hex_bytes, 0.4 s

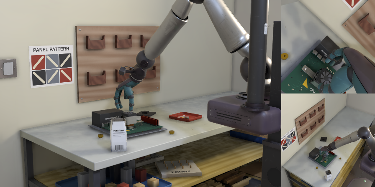R -67 329 1598, 2 100 2, -70 0 71, 56, tips 15 11 124, 23 83 125, 6 83 126, -10 41 66, -22 40 59. Base. Camera 445, 0 17 99, 100 0 0

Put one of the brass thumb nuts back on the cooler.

A4F8728C77E17D34796A080080080080080080080080080080080080080B7F380A800800800
